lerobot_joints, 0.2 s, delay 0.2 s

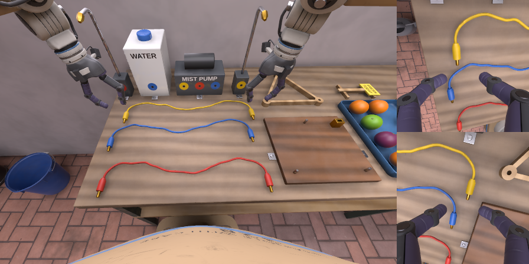R joints 122 19 -126 80 -62 34 -128, 479 -213 964, 3 10 -99, 18 -98 -9, 47, tips 0 -32 146, 0 31 146. L joints 113 25 -114 64 -79 35 -141, 481 256 956, -6 -20 -98, -1 -98 20, 47, tips 0 32 146, 0 -31 147. Torso joints 460. Base. Head -2 54. Camera 99 -3 1319, 58 -2 -82, -4 -100 0
{"right_j1.pos": 122.3, "right_j2.pos": 18.6, "right_j3.pos": -126.3, "right_j4.pos": 80.5, "right_j5.pos": -62.2, "right_j6.pos": 33.6, "right_j7.pos": -127.7, "right_grip.pos": 37, "right_thumb_x.pos": 0.0, "right_thumb_y.pos": -31.9, "right_thumb_z.pos": 145.8, "right_index_x.pos": 0.0, "right_index_y.pos": 31.2, "right_index_z.pos": 146.3, "left_j1.pos": 112.5, "left_j2.pos": 24.6, "left_j3.pos": -114.3, "left_j4.pos": 64.5, "left_j5.pos": -78.9, "left_j6.pos": 34.6, "left_j7.pos": -141.1, "left_grip.pos": 37, "left_thumb_x.pos": 0.0, "left_thumb_y.pos": 32.2, "left_thumb_z.pos": 146.1, "left_index_x.pos": 0.0, "left_index_y.pos": -31.4, "left_index_z.pos": 146.5, "t1.pos": 459.9, "forward.pos": 0.0, "left.pos": 0.0, "turn_left.pos": 0.0, "pan.pos": -2.1, "tilt.pos": 54.4}

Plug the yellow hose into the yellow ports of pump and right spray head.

{"right_j1.pos": 117.0, "right_j2.pos": 11.5, "right_j3.pos": -129.6, "right_j4.pos": 70.6, "right_j5.pos": -65.2, "right_j6.pos": 33.9, "right_j7.pos": -121.6, "right_grip.pos": 38, "right_thumb_x.pos": 0.0, "right_thumb_y.pos": -32.3, "right_thumb_z.pos": 145.9, "right_index_x.pos": 0.0, "right_index_y.pos": 31.8, "right_index_z.pos": 146.3, "left_j1.pos": 113.5, "left_j2.pos": 16.7, "left_j3.pos": -121.6, "left_j4.pos": 68.3, "left_j5.pos": -74.1, "left_j6.pos": 28.2, "left_j7.pos": -129.5, "left_grip.pos": 38, "left_thumb_x.pos": 0.0, "left_thumb_y.pos": 32.5, "left_thumb_z.pos": 146.1, "left_index_x.pos": 0.0, "left_index_y.pos": -32.1, "left_index_z.pos": 146.6, "t1.pos": 459.7, "forward.pos": 0.0, "left.pos": 0.0, "turn_left.pos": 0.0, "pan.pos": -2.1, "tilt.pos": 54.4}
